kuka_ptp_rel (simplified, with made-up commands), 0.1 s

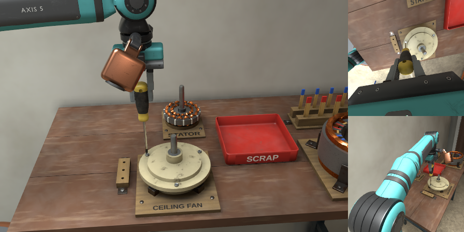R joints -32 -4 94 -3 90 102, 541 280 234, 2 -5 -100, 94 34 0, 31. Camera 841 -394 639, -26 80 -53, 95 30 -3

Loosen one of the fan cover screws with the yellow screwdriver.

PTP_REL {A1 0.07, A2 0.20, A3 -0.15, A4 0.06, A5 0.21, A6 4.58}
GRIP(21.7)
